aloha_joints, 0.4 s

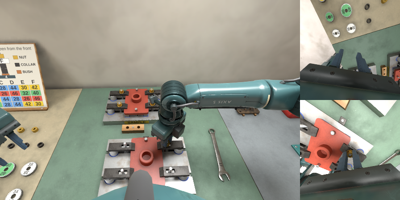R joints 79 31 -94 112 -103 85 -141, 379 -77 955, 0 0 -100, 70 -72 1, 16. L joints 78 88 -80 129 -91 89 -80, 319 356 1032, 0 0 -100, 86 -52 1, 41. Torso joints 474. Base. Camera 111 -4 1406, 72 -4 -69, -5 -100 0
[1.364, 1.542, -1.394, 2.260, -1.595, 1.546, -1.395, 0.37, 1.381, 0.533, -1.646, 1.963, -1.792, 1.480, -2.466, 0.15, 0.474, 0.000, 0.000, 0.000]

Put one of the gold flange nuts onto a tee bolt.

[1.364, 1.541, -1.394, 2.259, -1.595, 1.547, -1.395, 0.37, 1.318, 0.534, -1.581, 1.961, -1.826, 1.532, -1.572, 0.06, 0.474, 0.000, 0.000, 0.000]
